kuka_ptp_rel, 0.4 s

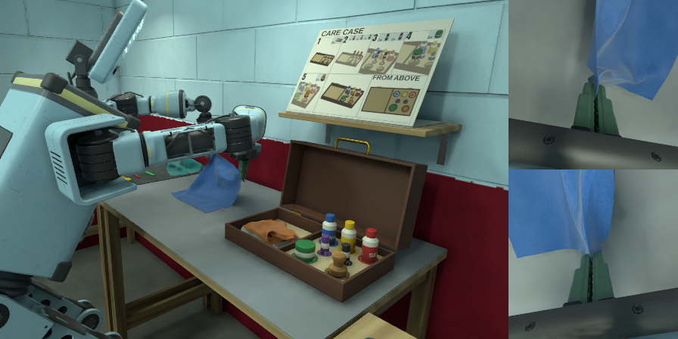R joints 128 21 -97 67 -76 83 -44, 632 -116 114, 1 15 -99, 100 -3 0, 2. L joints 131 17 -97 58 -74 86 -51, 651 119 149, 1 -14 -99, -100 2 -1, 2. Torso joints 353. Base. Camera -246 -1086 477, 67 70 -25, 72 -69 3

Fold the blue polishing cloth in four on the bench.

R: PTP_REL {A1 -0.56, A2 -1.24, A3 0.04, A4 -2.85, A5 -0.08, A6 0.07, A7 -1.60}
R: GRIP(1.6)
L: PTP_REL {A1 -0.69, A2 -1.67, A3 0.01, A4 -3.89, A5 -0.12, A6 0.20, A7 -2.18}
L: GRIP(0.0)
